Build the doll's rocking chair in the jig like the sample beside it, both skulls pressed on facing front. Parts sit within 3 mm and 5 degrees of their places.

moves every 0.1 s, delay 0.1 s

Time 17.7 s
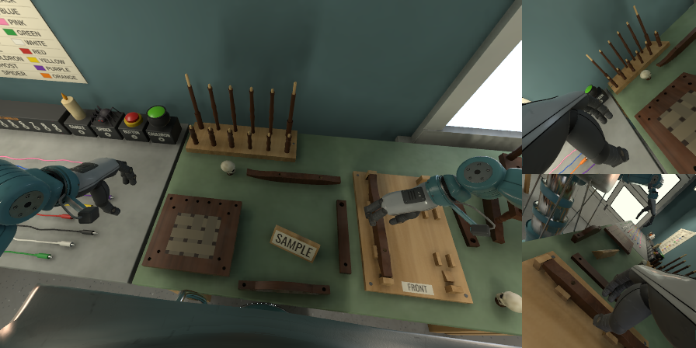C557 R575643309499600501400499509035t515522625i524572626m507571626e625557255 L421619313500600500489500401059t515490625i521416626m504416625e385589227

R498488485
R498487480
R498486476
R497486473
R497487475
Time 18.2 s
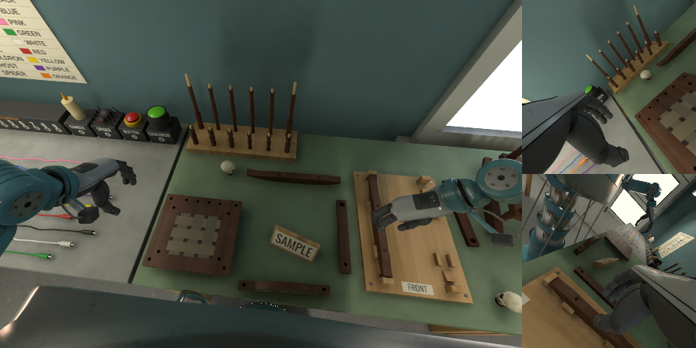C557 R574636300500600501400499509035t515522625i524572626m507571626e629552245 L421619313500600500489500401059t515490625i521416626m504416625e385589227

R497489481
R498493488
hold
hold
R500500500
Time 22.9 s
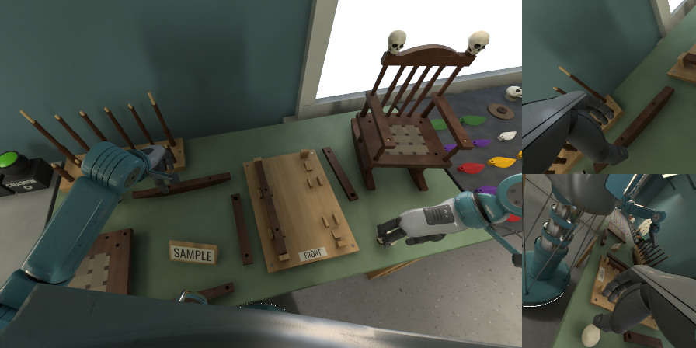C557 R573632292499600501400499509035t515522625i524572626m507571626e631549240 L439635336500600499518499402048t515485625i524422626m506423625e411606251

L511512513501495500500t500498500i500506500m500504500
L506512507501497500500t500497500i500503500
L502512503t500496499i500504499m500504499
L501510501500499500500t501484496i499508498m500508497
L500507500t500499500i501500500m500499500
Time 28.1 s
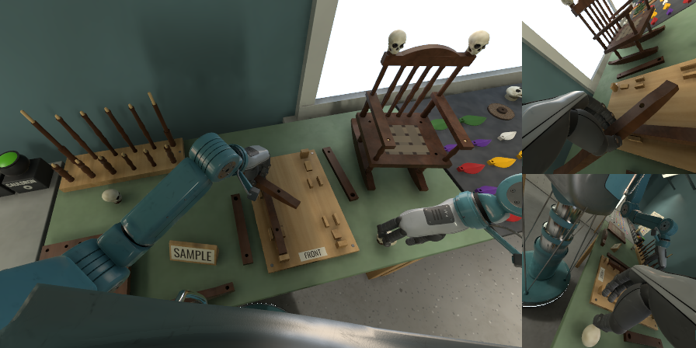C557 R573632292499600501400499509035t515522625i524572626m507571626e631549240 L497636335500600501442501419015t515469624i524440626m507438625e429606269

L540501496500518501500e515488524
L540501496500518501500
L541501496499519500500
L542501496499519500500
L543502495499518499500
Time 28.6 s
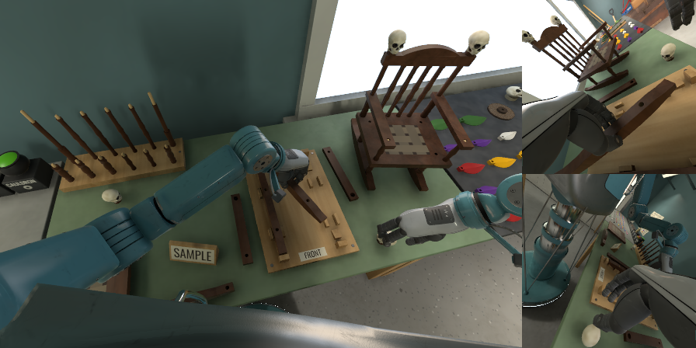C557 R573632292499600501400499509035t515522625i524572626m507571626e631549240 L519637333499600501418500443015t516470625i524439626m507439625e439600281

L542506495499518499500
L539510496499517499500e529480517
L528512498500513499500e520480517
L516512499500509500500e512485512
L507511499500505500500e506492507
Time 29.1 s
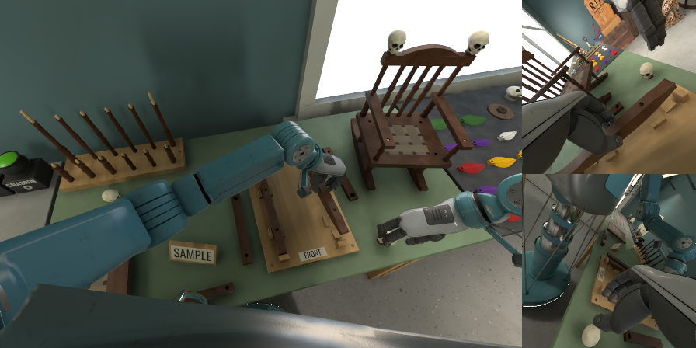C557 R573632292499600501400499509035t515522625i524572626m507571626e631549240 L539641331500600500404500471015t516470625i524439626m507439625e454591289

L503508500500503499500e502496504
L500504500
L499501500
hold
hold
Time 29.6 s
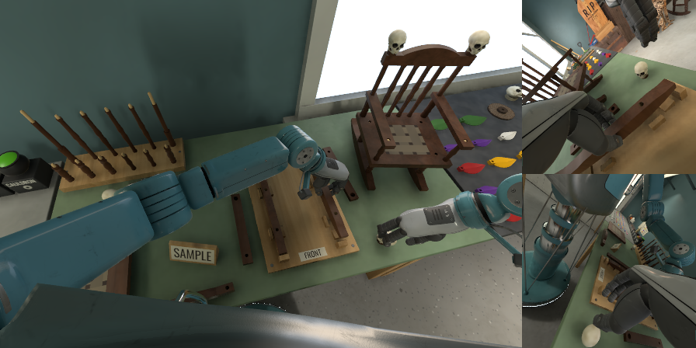C557 R573632292499600501400499509035t515522625i524572626m507571626e631549240 L541645330500600500403500477015t516470625i524439626m507439625e456588291

L500504499498499500500
L500507499497499500500e502497501
L500508499e501496503
L500506500498500499500e500496503
L499506500e501497503
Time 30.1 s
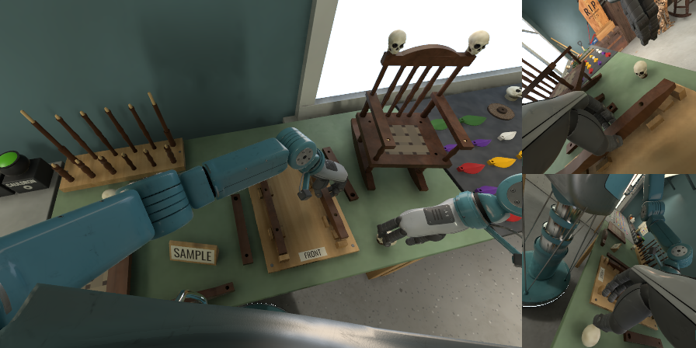C557 R573632292499600501400499509035t515522625i524572626m507571626e631549240 L541647330501600497403500476015t516470625i524439626m507439625e457587292

L499505501e501497503
L499504503e501497503
L499503504e501496504
L500502502502500501500e500496503
L500503500503500501500e499498502
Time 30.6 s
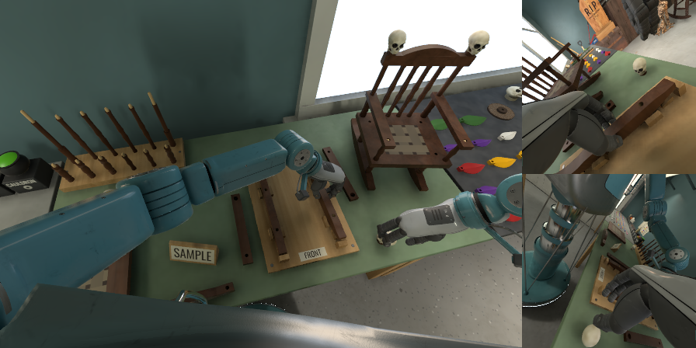C557 R573632292499600501400499509035t515522625i524572626m507571626e631549240 L541650331501600495403500476015t516470625i524439626m507439625e457586293

L500504500503500501500t500488497e499499502
L500504500502500500500e499499502
L500502500e499499501
Le500499500
hold
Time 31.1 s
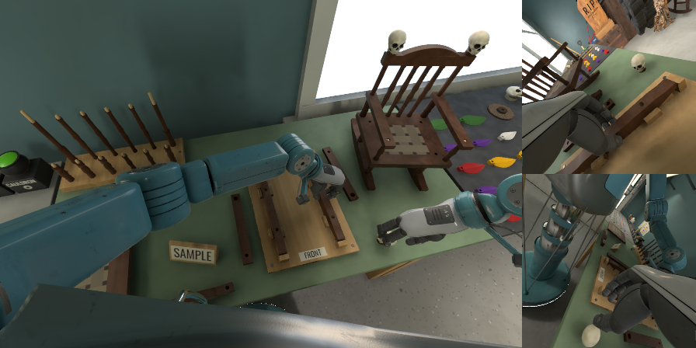C557 R573632293499600501400499509035t515522625i524572626m507571626e631549241 L541651331501600499403500476015t516470625i524439626m507439625e457585294

hold
L500502500t500491498i499505499m499503499
Lt500497499i500502499m500501499
Lt500501500i500499500m500499500e499498503
Lt500501500i500498500m500498500
Lt500502500i500498500m500498500
L500499500t500502500i500498500m500497500
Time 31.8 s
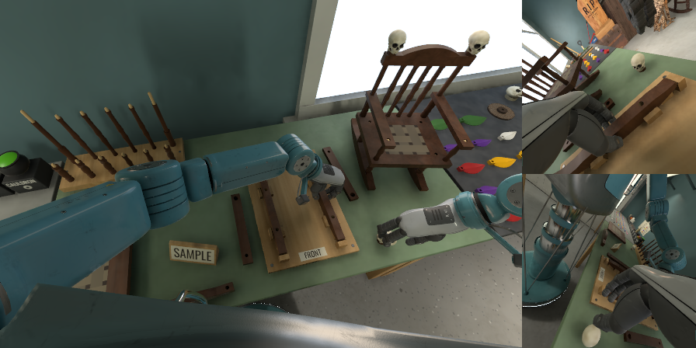C557 R573632292499600501400499509035t515522625i524572626m507571626e631549240 L541652331500600499403500476018t516471625i525438626m506438625e456584295

Lt500505500i500493500m500495500
Lt500506500i499491500m500493501
Lm500494500
Lt499502499m500496500
hold
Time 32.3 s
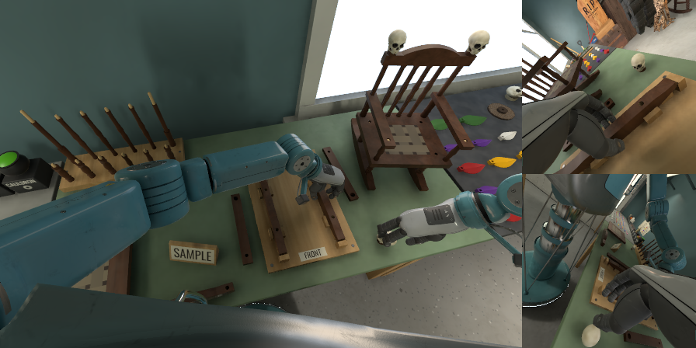C557 R573632292499600501400499509035t515522625i524572626m507571626e631549240 L541651331500600499403500476032t516477625i524429626m506430625e456584295

Li500500499
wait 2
Le500496502
hold
Le499495504
L500499499
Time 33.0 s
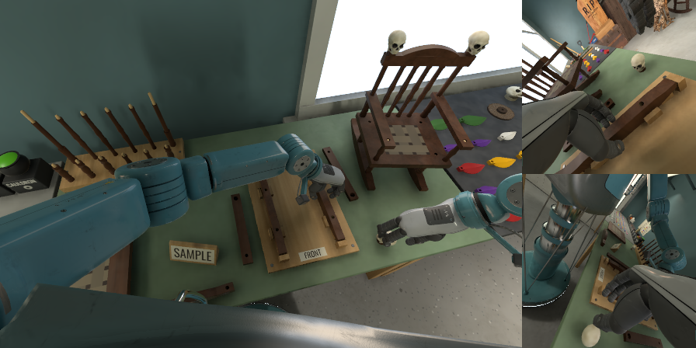C557 R573632293499600501400499509035t515522625i524572626m507571626e631549240 L541652331500600500403500476034t515477624i524428625m506429625e456583296

L500496500
L500491500e496494506
L499485500
L499479500
L499476499t500503500i500497500m500497500
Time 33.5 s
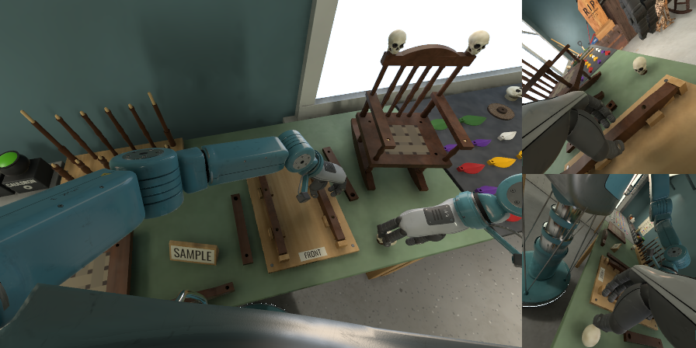C557 R573632292499600501400499509035t515522625i524572626m507571626e631549240 L541647331500600500403500476034t515477624i524428625m506429625e453579299

L496480497
L491486495
L485491491
L481493486
L475492482
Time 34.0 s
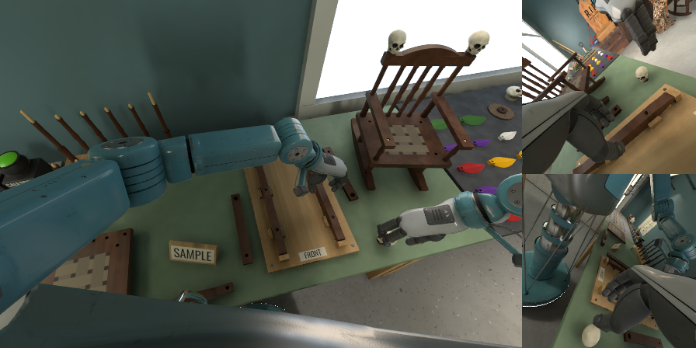C557 R573632292499600501400499509035t515522625i524572626m507571626e631549240 L536638328501600500403500476039t515480624i524426625m506426625e443579301

L471489479
L470489480
L473490482500500501500
L480492485
L486495490
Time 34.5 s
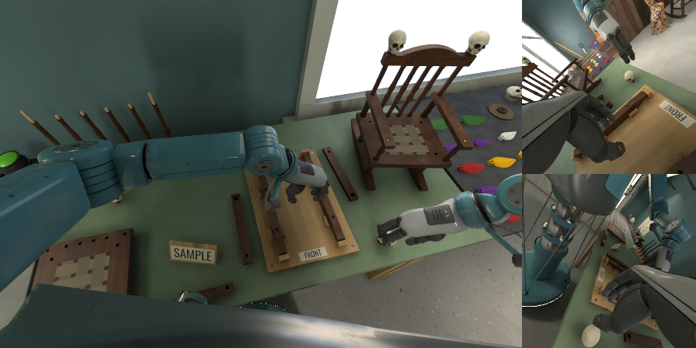C557 R573632292499600501400499509035t515522625i524572626m507571626e631549240 L523633319500600500403500476039t515480624i524425625m506426625e429579300

L492497495
hold
L500500500
hold
hold
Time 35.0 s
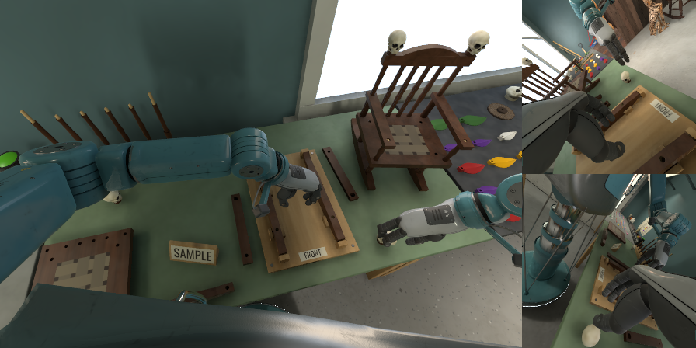C557 R573632292499600501400499509035t515522625i524572626m507571626e631549240 L519632316500600500403500476040t515480624i524425625m506426625e424579300

B500494495
B501483487
B502470479
B502459471
B502450464
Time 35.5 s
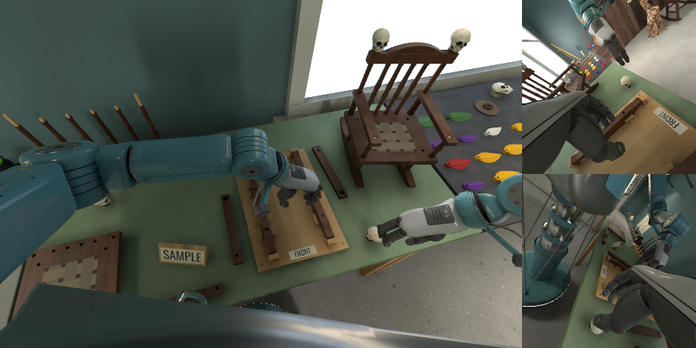C557 R573631292499600501400499509035t515522625i524572626m507571626e632549240 L519632316500600500403500476040t515480624i524425625m506426625e425579300

B503444460
B503439457
B502437455
B502438455
B502442457
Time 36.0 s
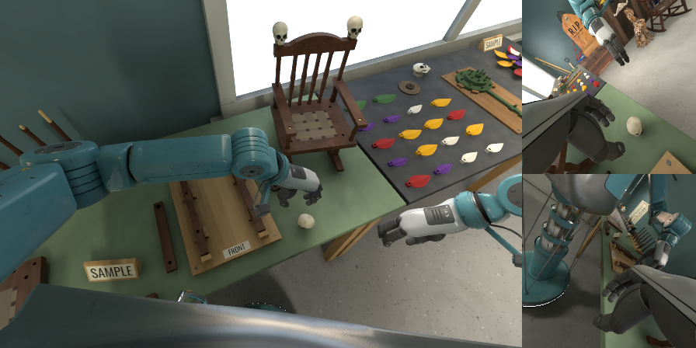C557 R573632292499600501400499509035t515522625i524572626m507571626e634549238 L519632316500600500403500476040t515480624i524425625m506426625e429579301

B502447461
B502454467
B502464474
B501475482
B500488490
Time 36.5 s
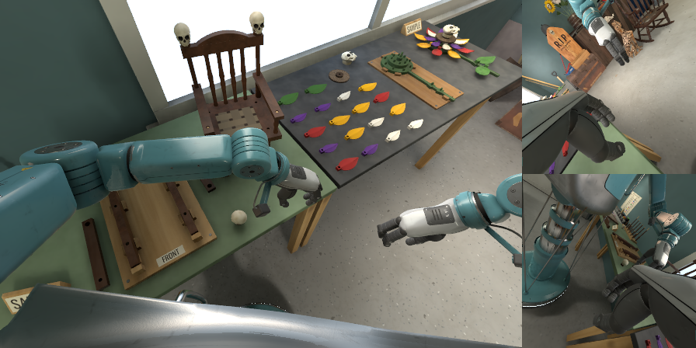C557 R573632292498600501400498509035t515522625i524572626m507571626e630549240 L519632316499600500403499476040t515480624i524425625m506426625e424579300

hold
hold
hold
hold
hold
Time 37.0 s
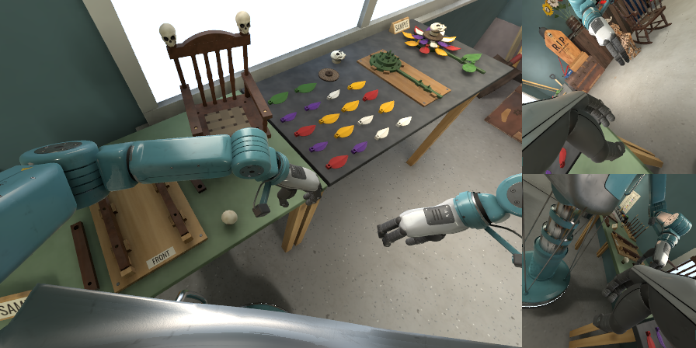C557 R573632292499600501400499509035t515522625i524572626m507571626e631549240 L519632316500600500403500476040t515480624i524425625m506426625e425579300

hold
hold
L489501502500499500500
L477502505500498500500
L465503508500497500500
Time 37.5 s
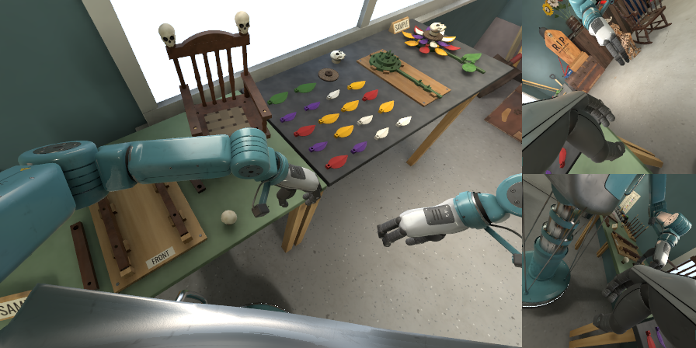C557 R573632292499600501400499509035t515522625i524572626m507571626e631549240 L516632316500600500403500475040t515480624i524425625m506426625e420579299

L458503510500496499500
L453504511500495499500
L449505511501495500500
L447505511501495500500
L447505512500495500500
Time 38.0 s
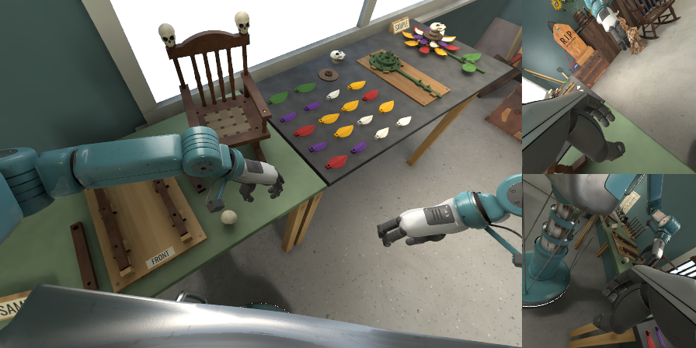C557 R573632292499600501400499509035t515522625i524572626m507571626e631549240 L495634321501600501405501468040t515480624i524425625m506426625e403576293

L447505512500495500500
L448504512500495500500e468481482
L448504511500494500500e471480482
L447504512500494500500
L447505514500494500500
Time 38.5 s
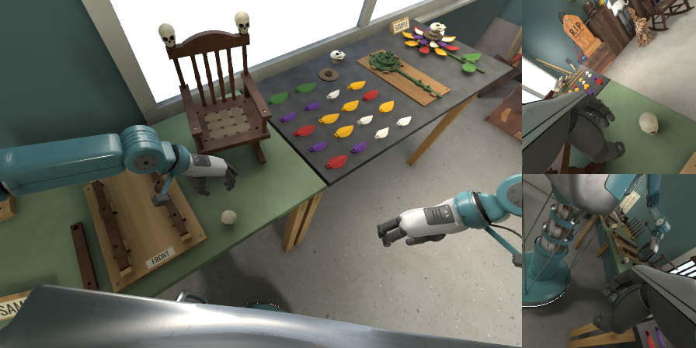C557 R573632292499600501400499509035t515522625i524572626m507571626e631549240 L464636328501600501409502458040t515480624i524425625m506426625e382565281

L449506516500494500500
L453506520500494500500
L458506525500494500500
L467505532500495500500
L475504538499495501500
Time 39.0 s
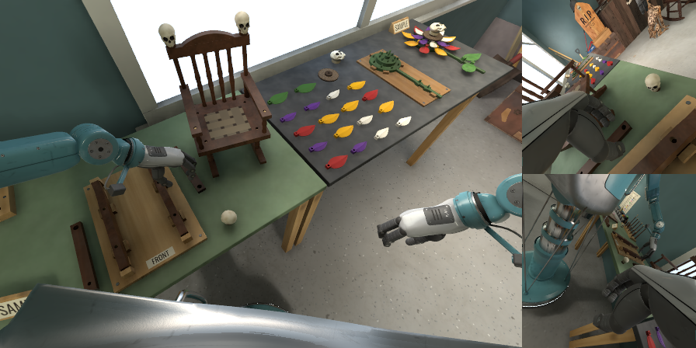C557 R573632292499600501400499509035t515522625i524572626m507571626e631549240 L441639337502600502414502449040t515480624i524425625m506426625e377561276

L484504543499495501500
L490506543499495501500
L496508532500496501500
L500509520
L501510510500499501500
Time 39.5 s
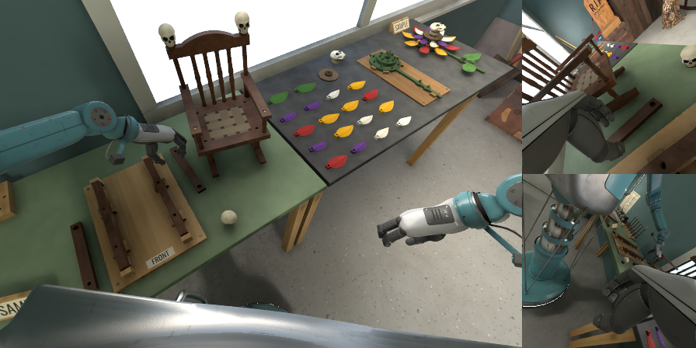C557 R573632292499600501400499509035t515522625i524572626m507571626e631549240 L432642358501600500419501442040t515480624i524425625m506426625e387567285

L502508505500499501500
hold
hold
hold
L501507501
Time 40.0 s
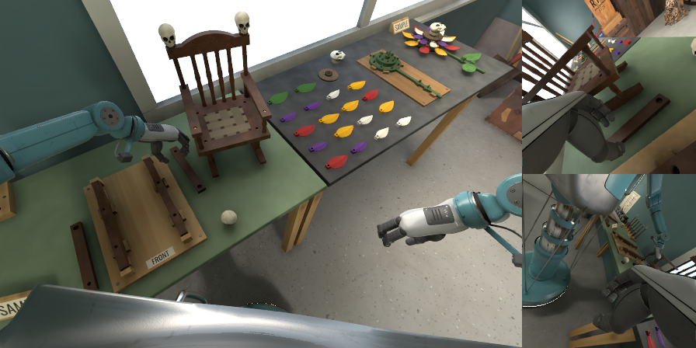C557 R573632292499600501400499509035t515522625i524572626m507571626e631549240 L433645360500600500419500441040t515480624i524425625m506426625e389569287

L503513502
L506518503e511508505
L506519504e513508506
L505518504
L504515503
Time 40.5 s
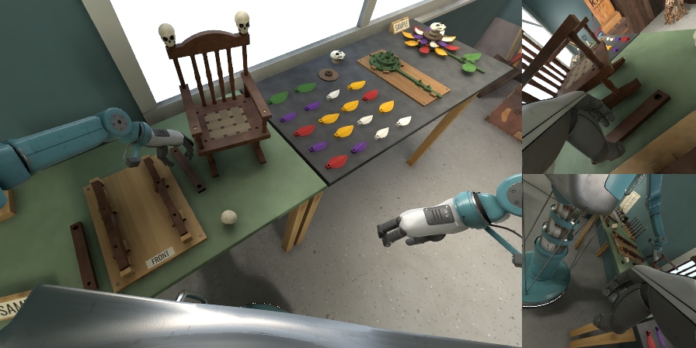C557 R573632292499600501400499509035t515522625i524572626m507571626e631549240 L435653361500600500419500441040t515480624i524425625m506426625e395573289

L503511502
L502507501
L501503501
hold
L500500500
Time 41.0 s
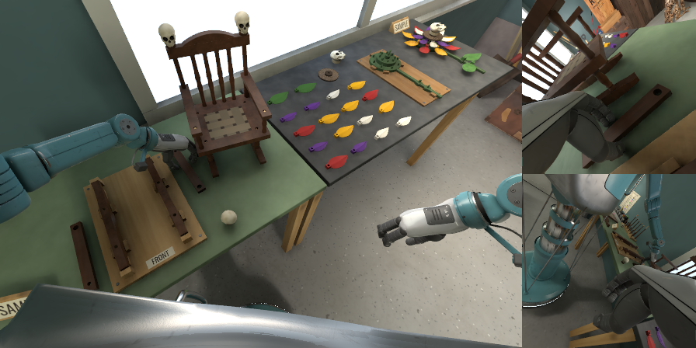C557 R573632292499600501400499509035t515522625i524572626m507571626e631549240 L436657362500600500419500441039t515480624i524425625m506426625e398575290

Lt500498500i500502500m500502500
Lt500496500i500504500m500505500
hold
Lt500496500i500504500m500505500
Li500504500m500505500
Lt500497500m500505500
Li500504500m500505500
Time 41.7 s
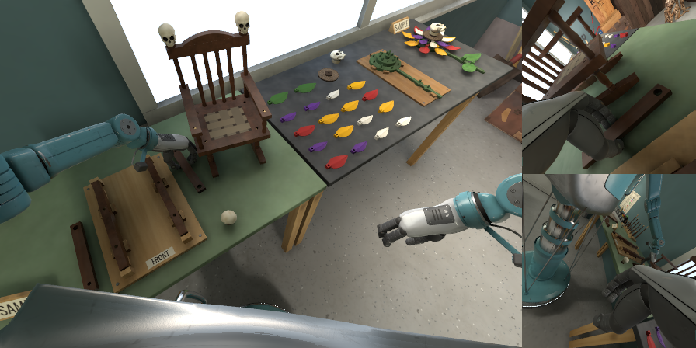C557 R573632292499600501400499509035t515522625i524572626m507571626e631549240 L436657362500600500419500441028t515475624i524431625m506433625e398575290

Lt500497500i500504500m500505500
Lt500502500m500499500
Li500504500m500499500
Li500504500
Li500504500
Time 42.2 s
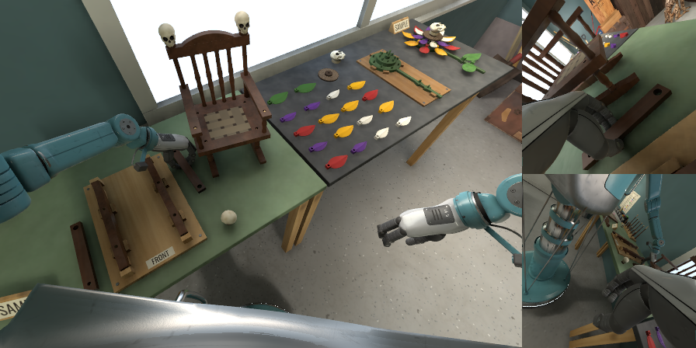C557 R573632292499600501400499509035t515522625i524572626m507571626e631549240 L436657362500600500419500441026t515476624i524436625m507435625e398575290

Lt500494499i500501499m500503499
Lt501487498i499502499m500506498
Lt501483496i499504498m499508497
Li499506498
Li499508498m499507498
